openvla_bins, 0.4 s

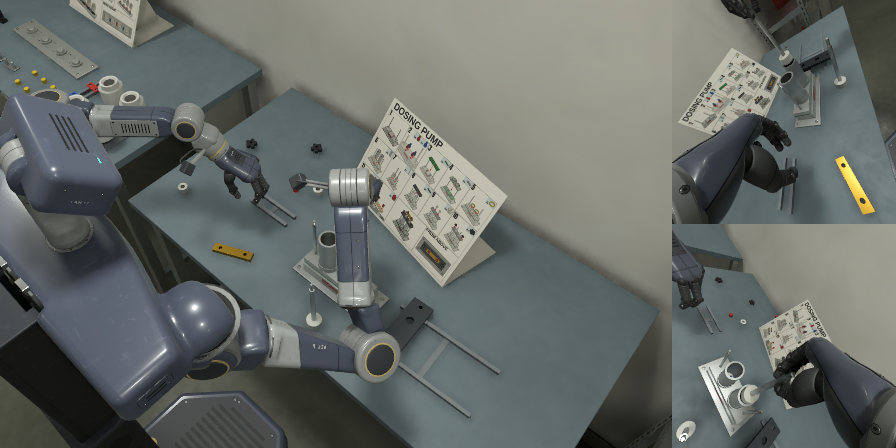R 34 -27 1195, 0 61 80, 21 -78 59, 2, tips 14 37 124, 24 55 126, 6 54 125, -10 43 56, -22 42 51. L -220 -70 1399, 0 61 79, -98 -16 13, 32, tips 15 -23 125, 24 -70 125, 6 -70 125, -10 -40 66, -22 -39 59. Base. Camera 2123, 0 -61 -79

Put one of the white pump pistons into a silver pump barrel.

128 132 134 128 128 128 0 128 128 128 128 128 128 128 128 128 128 128 128 128 128 128 128 128 128 128 128 128 85 128 128 128 128 128 128 128 128 128 128 128 128 128 128 128 128 128 128
